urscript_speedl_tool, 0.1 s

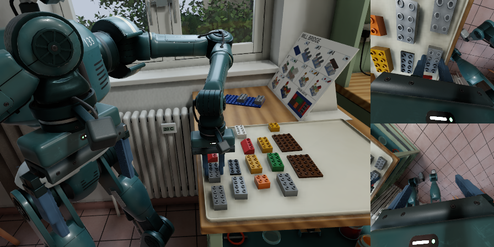R -148 239 253, 0 100 0, -53 0 -85, 110. L 42 439 531, 0 100 1, -100 0 2, 30. Base. Camera 1315, -4 47 88, 100 9 0

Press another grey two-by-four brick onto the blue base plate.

speedl(in_tool([0.000, 0.000, 0.000, 0.00, 0.00, 0.00]), a=5) # right
rq_move(0) # right
speedl(in_tool([-0.022, -0.001, -0.100, 0.00, 0.00, 0.00]), a=5) # left
rq_move(254) # left
set_base([0.000, 0.000, 0.00])
